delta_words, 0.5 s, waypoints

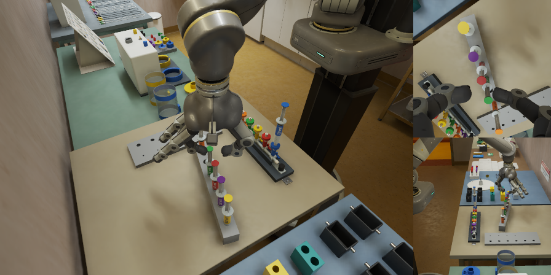R 3 413 365, 1 100 1, -100 0 9, 30, tips 0 -28 158, 30 125 157, 0 26 160, -30 124 157. Base. Camera 599, -3 70 71, 100 4 0

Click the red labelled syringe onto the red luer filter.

R left 1 down 83 tipaway 0 open 1t500500500i500500500m500500500r500500500 B500500500
